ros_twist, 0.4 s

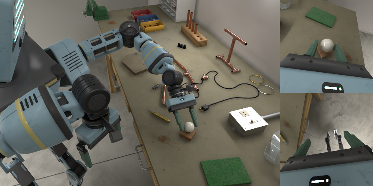R 507 37 198, 0 0 -100, 0 -100 0, 110. L 629 374 53, 67 -48 -56, -58 -82 1, 53. Camera 824 -194 727, -46 60 -65, 81 59 -3

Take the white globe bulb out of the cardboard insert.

right_twist: {linear: {x: 0.000, y: -0.001, z: 0.000}, angular: {x: 0.00, y: 0.00, z: 0.00}}
right_gripper: {position: 0.110}
left_twist: {linear: {x: 0.009, y: -0.008, z: -0.005}, angular: {x: 0.00, y: 0.00, z: 0.00}}
left_gripper: {position: 0.053}
